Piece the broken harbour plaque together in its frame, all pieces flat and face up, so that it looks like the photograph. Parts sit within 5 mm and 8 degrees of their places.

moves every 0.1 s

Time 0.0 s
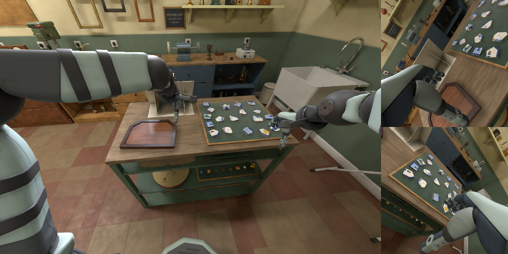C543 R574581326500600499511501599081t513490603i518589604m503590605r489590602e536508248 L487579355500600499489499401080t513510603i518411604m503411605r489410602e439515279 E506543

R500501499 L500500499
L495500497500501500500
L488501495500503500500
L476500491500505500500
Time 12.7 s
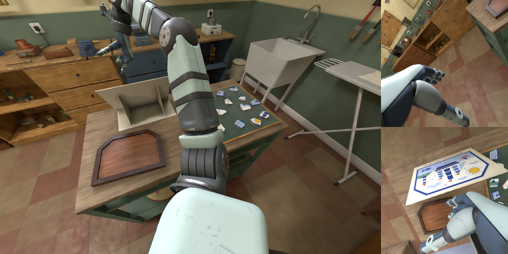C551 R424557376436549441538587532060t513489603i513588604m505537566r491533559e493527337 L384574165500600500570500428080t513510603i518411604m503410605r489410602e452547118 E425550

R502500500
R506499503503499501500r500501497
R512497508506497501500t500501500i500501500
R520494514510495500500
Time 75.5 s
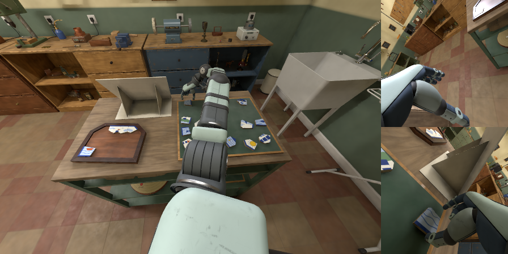C551 R496629416500600500400500503039t513504604i513575605m505536562r492534555e526568355 L384574165500600500570500428080t513510603i518411604m503410605r489410602e451547118 E425550

R500500498
hold
hold
hold
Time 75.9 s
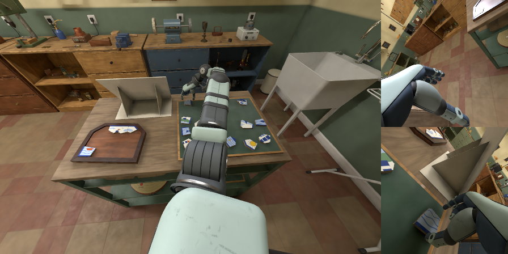C551 R496629416500600500400500503039t513504604i513575605m505536562r492534555e525567355 L384574165500600500570500428080t513510603i518411604m503410605r489410602e451547118 E425550

R500505500500499500500
R499510500e500512502
R500515500e499513501
R501518500t500501500i500499500e500512502
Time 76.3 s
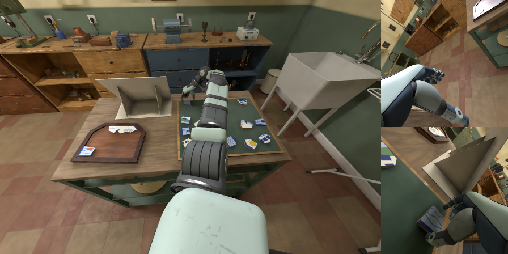C551 R496633416500600500400500503039t513504604i513575605m505536562r492534555e525571355 L384573165500600500570500428080t513510603i518411604m503410605r489410602e451547118 E425550

R500513500e500509502
R501507499e499505499
Re500502500
R500501500500500500500
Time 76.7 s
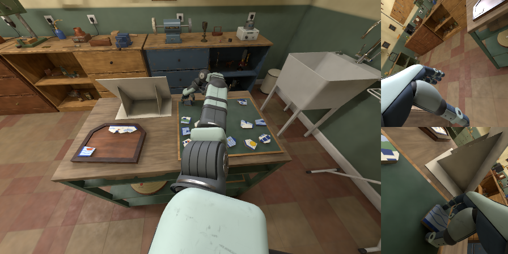C551 R496636416500600500400500503038t513505604i513574605m505536562r492534555e525574355 L384574165500600500570500428080t513510603i518411604m503410605r489410602e451547118 E425550

hold
Rt500502500i500498500
Rt500505500i500495500
Ri500495500
Rt500505500i500495500
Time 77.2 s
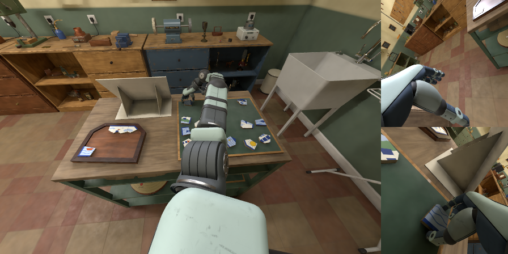C551 R496636416500600500400500502033t513508604i513570605m505536562r492534555e525574355 L384574165500600500570500428080t513510603i518411604m503410605r489410602e451547118 E425550

Rt500504500i500495500
Rt500504500
Rt500502500i500498500
Rt500506500i500494500m500500499r500500499
Rt501511499i501489499m500500497r500500497
hold
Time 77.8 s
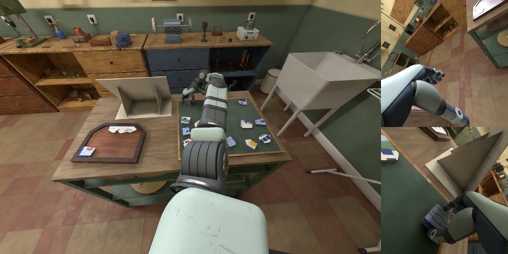C551 R496636416500600500400501502028t513511604i513567605m505537560r492534554e525574355 L384574165500600500570500428080t513510603i518411604m503410605r489410602e451547118 E425550

Rt500513498i501487498m500500497
Rm500500497r500500498
Rr500500498
Rm500500497r500500498
hold
Rt501512499m500500498r500500498
Rm500500498
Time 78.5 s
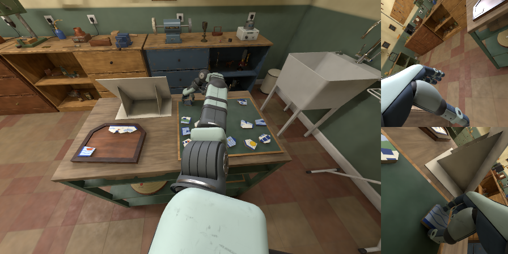C551 R496636416500600500400500503028t512511604i512566605m505537555r492534550e525574355 L384574165500600500570500428080t513510603i518411604m503410605r489410602e451547118 E425550

Re500495499
R500500499m500501498r500501498
R501494499
R501486499
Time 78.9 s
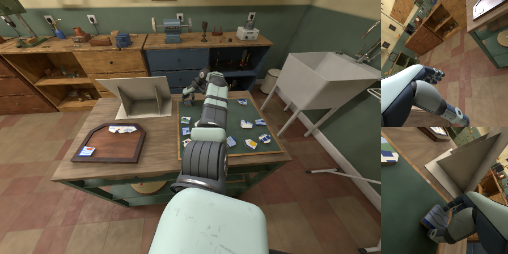C551 R496635416501600500400501503028t512511604i512566605m505537553r492535548e525572355 L384574165500600500570500428080t513510603i518411604m503410605r489410602e451547118 E425550

R497478492500502500500e494466498
R493472480500506500500r500501499e479438495
R490476471500509500500e464434490
R487489466499511500500e458446486
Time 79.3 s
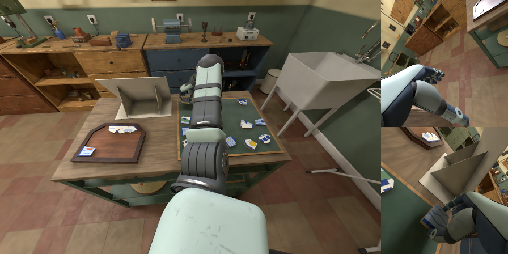C551 R493625409501600500401501510028t512511604i512566605m505538553r492536547e516551353 L384574165500600500570500428080t513510603i518411604m503410605r489410602e451547118 E425550

R485497465499511500500
R483500463498513500500
R475500456498516500500
R467500451498519500500
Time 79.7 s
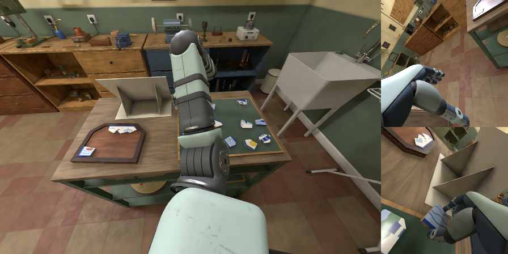C551 R482624390500600498406501534028t512511604i512566605m505538553r492536547e497534344 L384573165500600500570500428080t513510603i518411604m503410605r489410602e451547118 E425550

R462500450498520500500
R459501451498521500500
R456501454497521499500
R454501457497521499500
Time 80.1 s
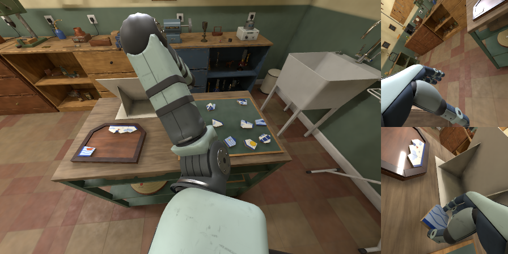C551 R463624370500600495422503562028t512511604i512566605m505538553r492536547e476523325 L384574165500600500570500428080t513510603i518411604m503410605r489410602e451547118 E425550

R452500459498521499500
R451500461498521499500
R450500463498521499500
R448500464498522499500e476509426
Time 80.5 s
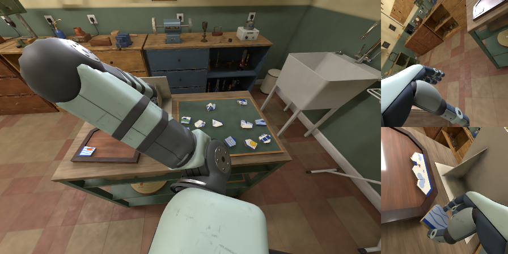C551 R442624353501600493445506583028t512511604i512566605m505538553r492536547e456524295 L384574165500600500570500428080t513510603i518411604m503410605r489410602e452547118 E425550

R450500468499521499500e494502445
R469499481500513500500e501498472
R490499494500505501500
hold
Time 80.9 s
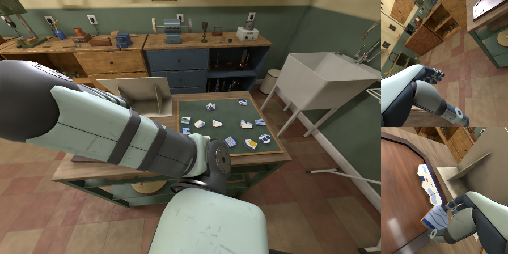C551 R430624346500600493459507591028t512511604i512566605m505538553r492536547e454525280 L384574165500600500570500428080t513510603i518411604m503410605r489410602e452547118 E425550

hold
hold
Re503497504
Re510490513
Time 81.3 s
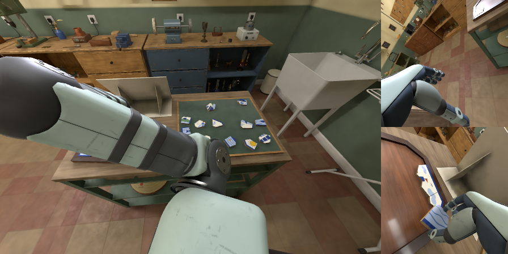C551 R430624346499600493459506591028t512511604i512566605m505538553r492536547e455524280 L384574165500600500570500428080t513510603i518411604m503410605r489410602e452547118 E425550

Re516484522
Re519483528
Re520485530
Re521488531
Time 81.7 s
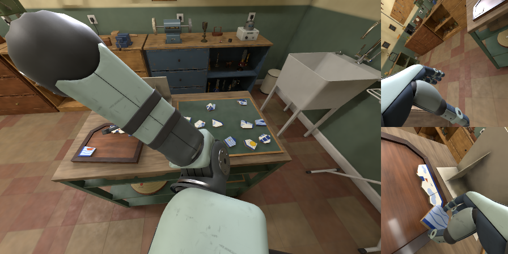C551 R430624346499600492459507591028t512511604i512566605m505538553r492536547e462518291 L384574165500600500570500428080t513510603i518411604m503410605r489410602e452547118 E425550

Re521491532
Re521494533
Re520498533
R500501500e518501531
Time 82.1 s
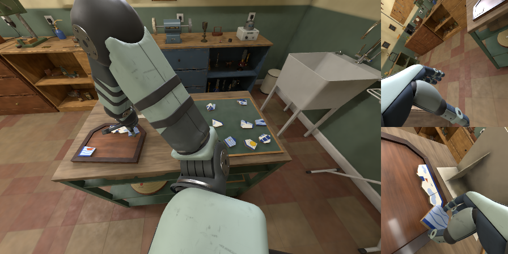C551 R430624346499600493459507591028t512511604i512566605m505538553r492536547e472515306 L384574165500600500570500428080t513510603i518411604m503410605r489410602e452547118 E425550

R494501496500503500500e506503515
R487500492500506499500e491504496
R477500487500509499500
R468500482500512499500
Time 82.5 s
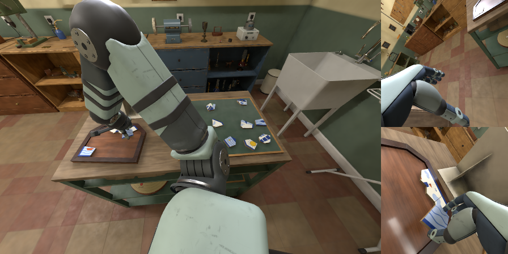C551 R424624343500600492467507594028t512511604i512566605m505538553r492536547e469517307 L384574165500600500570500428080t513510603i518411604m503410605r489410602e452547118 E425550

R462500480500514499500
R460500479499515499500
R459500478498516499500
R459501478498516499500
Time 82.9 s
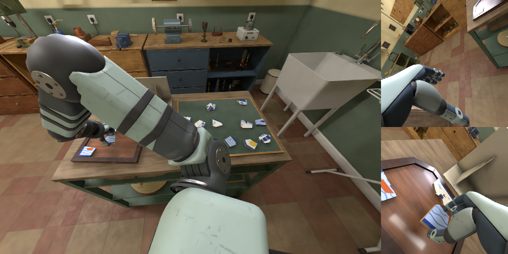C551 R404624332500600491492509599028t512511604i512566605m505538553r492536547e457524297 L384574165500600500570500428080t513510603i518411604m503410605r489410602e452547118 E425550

R461503479498515500500
R466507481498513500500
R477512487498509500500
R489515494499504500500
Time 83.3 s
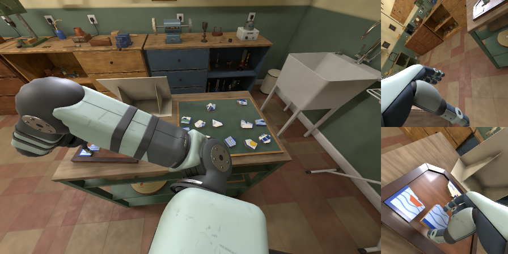C551 R391628325499599488509512599028t512511604i512566605m505538553r492536547e447536291 L384574165500600500570500428080t513510603i518411604m503410605r489410602e452547118 E425550

R497510499500501500500
hold
hold
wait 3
R502501501
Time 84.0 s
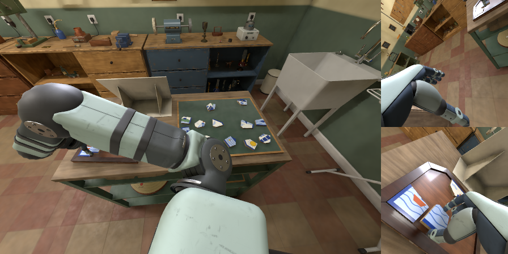C551 R391629325499599489509512599028t512511604i512566605m505538553r492536547e445538290 L384574165500600500570500428080t513510603i518411604m503410605r489410602e452547118 E425550

Rt500513498
hold
R501500501
hold
hold
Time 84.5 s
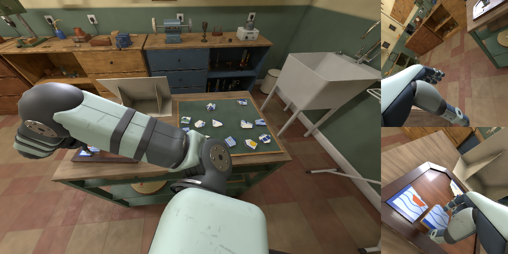C551 R391630325499599489509512599028t512511604i512566605m505538553r492536547e445538290 L384574165500600500570500428080t513510603i518411604m503410605r489410602e452547118 E425550

R501503500501501500500
R502506499502500501500
R502507500
R501507500501500500500
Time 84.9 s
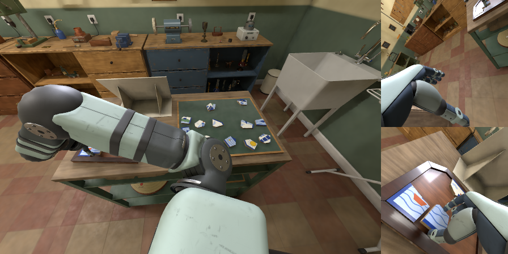C551 R391631325498600490509510599028t512511604i512566605m505538553r492536547e445539290 L384574165500600500570500428080t513510603i518411604m503410605r489410602e452547118 E425550

R501508501
R501508500
R501507500
R500506500
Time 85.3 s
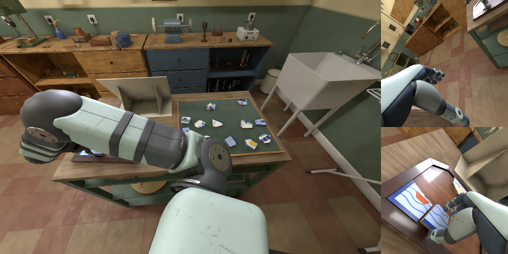C551 R391634325499600491510509599028t512511604i512566605m505538553r492536547e443541290 L384574165500600500570500428080t513510603i518411604m503410605r489410602e452547118 E425550

R499504500
R498503499
hold
hold
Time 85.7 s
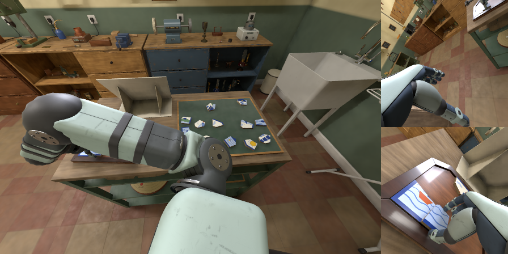C551 R390636325499600491510509599028t512511604i512566605m505538553r492536547e443542290 L384574165500600500570500428080t513510603i518411604m503410605r489410602e452547118 E425550

R500501500
hold
hold
R501501498500501500500
hold
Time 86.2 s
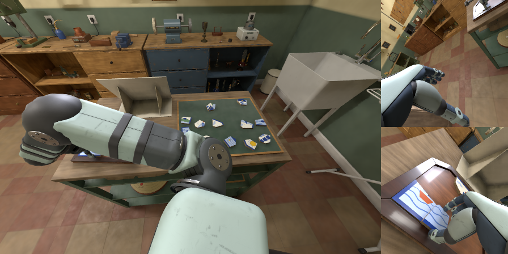C551 R390636324499600491510509599028t511511604i512566605m505538553r492536547e443543289 L384574165500600500570500428080t513510603i518411604m503410605r489410602e452547118 E425550

R500500499
hold
R501501500
hold
Rt501507500i501493500
Rt500501500i500499500
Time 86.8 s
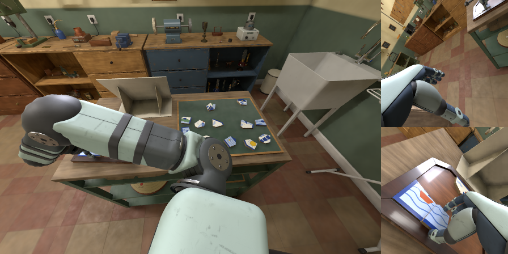C551 R390636324499600491510509599029t511511604i512568605m505538553r492536547e442543289 L384574165500600500570500428080t513510603i518411604m503410605r489410602e452547118 E425550

Rt500499500i500501500
Rt500499500
Rt500499500
Rt500498500i500501500
Rt500495500i500504500
Rt500495500i500505500m500499504r500499504
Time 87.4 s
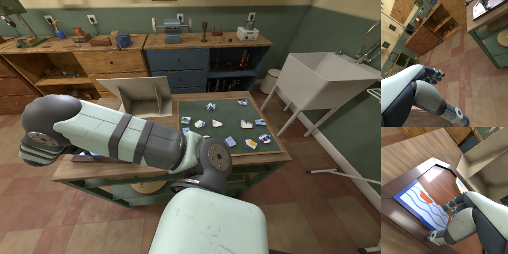C551 R390636324499600491510509599034t511507604i512571605m505538553r492536547e442543289 L384574165500600500570500428080t513510603i518411604m503410605r489410602e452547118 E425550

Rt501497500i501503500m500498506r500498506
Rm500499507r500498507
Rt501501500i500499500m500500505
Rm500501504r500500503
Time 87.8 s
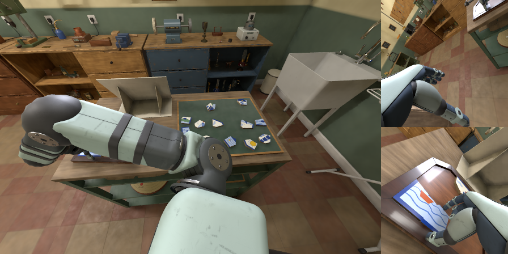C551 R390636324499600491510509599036t512506604i512573605m505536560r492534554e442543289 L384574165500600500570500428080t513510603i518411604m503410605r489410602e452547118 E425550

hold
hold
R501495501r500500501
R501488501
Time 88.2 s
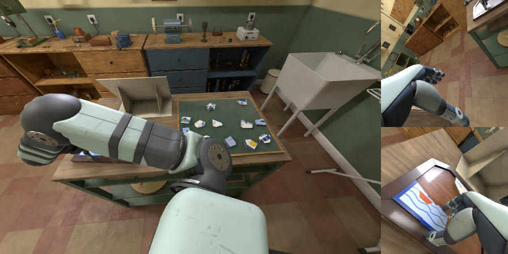C551 R390634324499600491510509599036t512506604i512572605m505537562r492534555e443542289 L384574165500600500570500428080t513510603i518411604m503410605r489410602e452547118 E425550

R501481501
R502478500
R502480500
R501486500499500500500
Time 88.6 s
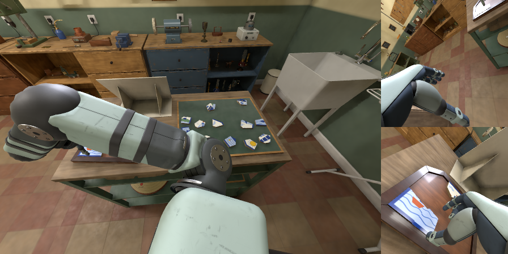C551 R390625324498600491510509599036t512506604i512572605m505537562r492534556e445537288 L384574165500600500570500428080t513510603i518411604m503410605r489410602e452547118 E425550

R501494500
hold
hold
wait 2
B497497495
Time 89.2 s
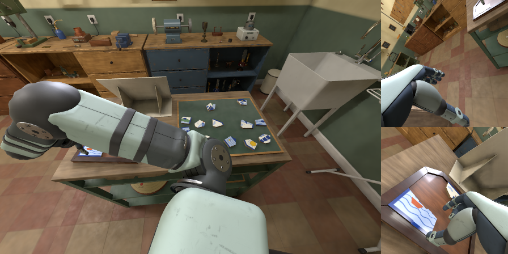C551 R390624324499600490511510599036t512506604i512572605m505537562r492534556e446536288 L384574165500600500570500428080t513510603i518411604m503410605r489410602e452547118 E425550

B492492486
R502500502 B487487475
B482482464
B476477455
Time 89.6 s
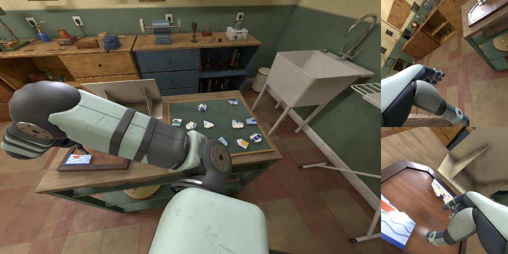C550 R390624324499600490511510599036t512506604i512572605m505537562r492534556e447536288 L385574165500600500570500428080t513510603i518411604m503410605r489410602e452547118 E425550

B471473447
B467470440
B464467433
B461465428
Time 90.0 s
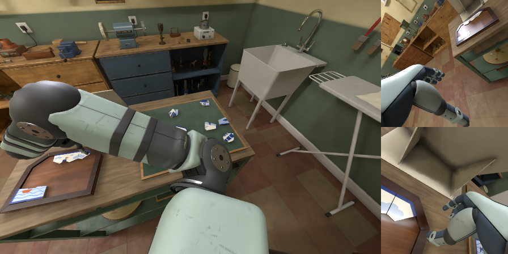C550 R390624324499600490511510599036t512506604i512572605m505537562r492534556e447536288 L385574165500600500570500428080t513510603i518411604m503410605r489410602e452547118 E425550

B459463425
B458462422
B457461421
B457462422
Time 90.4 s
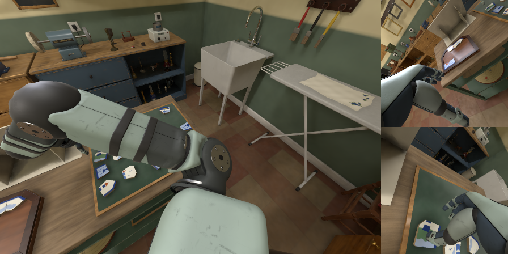C551 R390624324499599490511510599036t512506604i512572605m505537562r492534556e446536288 L385574165500600500570500428080t513510603i518411604m503410605r489410602e452547118 E425550

B458463424
B461464427
B463466431
B466469437
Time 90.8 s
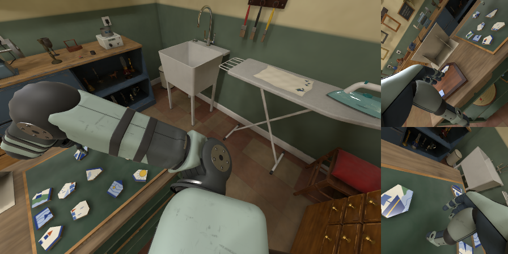C551 R390624324499599490511510599036t512506604i512572605m505537562r492534556e446536288 L384574165500600500570500428080t513510603i518411604m503410605r489410602e452547118 E425550

B470472445
B475476453
B480481462
B486486472
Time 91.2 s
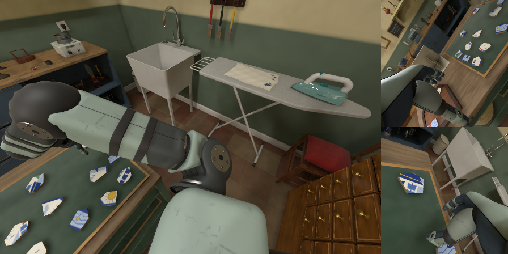C551 R389624324498599490511510599036t512506604i512572605m505537562r492534556e445536288 L384573165500600500570500428080t513510603i518411604m503410605r489410602e451547118 E425550

B491491482
hold
hold
hold
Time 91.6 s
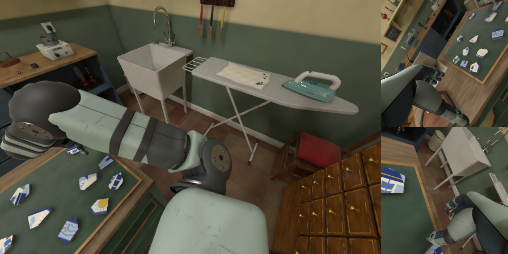C551 R390624324498599490511510599036t512506604i512572605m505537562r492534556e446536288 L384574165500600500570500428080t513510603i518411604m503410605r489410602e452547118 E425550

hold
hold
hold
hold
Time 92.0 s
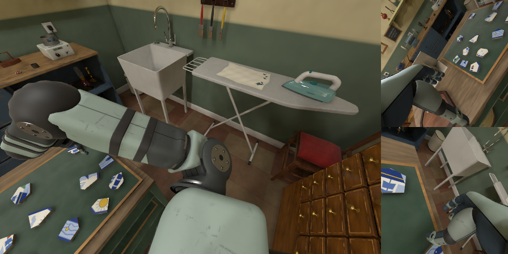C551 R390624324499599490511510599036t512506604i512572605m505537562r492534556e446536288 L385574165500600500570500428080t513510603i518411604m503410605r489410602e452547118 E425550

hold
R501501497500496500500
R502500493501490501500
R503500488502483502500
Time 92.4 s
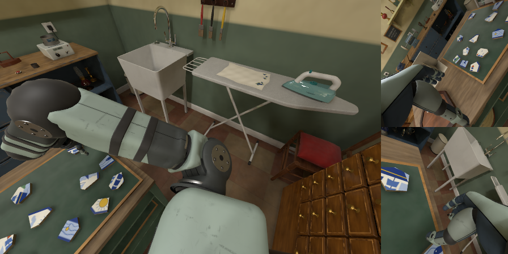C551 R390624322499600490504510599036t512506604i512572605m505537562r492534556e448534287 L385574165500600500570500428080t513510603i518411604m503410605r489410602e452547118 E425550

R503500483502477502500t500499500i500501500
R503500480502470502500
R504500477502465503500
R505501475502464503500
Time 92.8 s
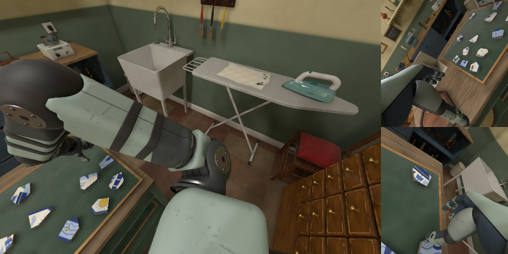C551 R391624315499600493467507594036t512506604i512573605m505537562r492534556e453526286 L385574165500600500570500428080t513510603i518411604m503410605r489410602e452547118 E425550

R505501476502463502500
R505500476502463502500
R506500477502463502500t500499500
R508501477502463502500
